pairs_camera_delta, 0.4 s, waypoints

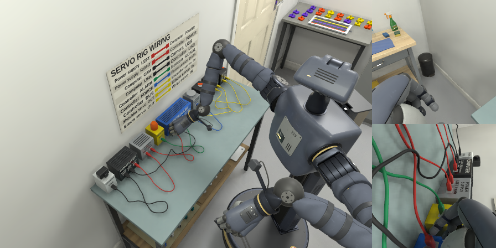R -70 41 1513, -54 22 81, -59 59 -55, 9, tips 15 30 124, 15 65 126, 7 43 74, -10 40 66, -21 39 60. L 109 276 824, -33 36 88, 76 -45 47, 9, tips 16 -30 124, 15 -64 125, 6 -43 74, -10 -40 66, -22 -39 59. Base. Camera 1172, 0 -68 -73

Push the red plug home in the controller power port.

R: position x=+0 y=+0 z=+1 rotation rx=+0.1 ry=-0.1 rz=+0.0 grip=-9 thumb thumb_x=+0 thumb_y=+6 thumb_z=+1 index index_x=+1 index_y=-9 index_z=+0 middle middle_x=-1 middle_y=+0 middle_z=+0 ring ring_x=-1 ring_y=+0 ring_z=+0 little little_x=+0 little_y=+0 little_z=+0 | L: position x=+0 y=+0 z=+0 thumb thumb_x=+0 thumb_y=+0 thumb_z=+0 index index_x=+0 index_y=+0 index_z=+0 middle middle_x=+0 middle_y=+0 middle_z=+0 ring ring_x=+0 ring_y=+0 ring_z=+0 little little_x=+0 little_y=+0 little_z=+0 | base forward=+0 left=+0 turn_left=+0.0
